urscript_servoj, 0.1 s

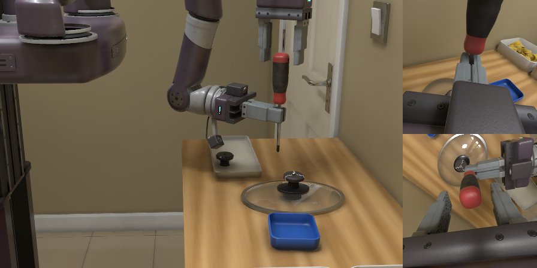R joints -14 26 17 93 0 44 -42, 467 -91 299, 0 0 -100, -82 57 0, 60. L joints -35 71 24 101 1 -103 0, 466 -89 181, 83 -56 -5, -56 -83 0, 5. Torso joints 931. Base. Camera 266 -1125 476, 4 95 -31, 100 -4 0
servoj([-0.2398, 0.4541, 0.2940, 1.6286, -0.0014, 0.7627, -0.7276]) # right
rq_move(92) # right
servoj([-0.6113, 1.2345, 0.4215, 1.7551, 0.0195, -1.7904, -0.0001]) # left
rq_move(242) # left
set_torso([0.931])
set_base([0.000, 0.000, 0.0000])

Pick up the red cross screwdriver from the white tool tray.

servoj([-0.2402, 0.5054, 0.3372, 1.6286, -0.0026, 0.6683, -0.7262]) # right
servoj([-0.6128, 1.2336, 0.4228, 1.7568, 0.0207, -1.7938, 0.0000]) # left
rq_move(255) # left
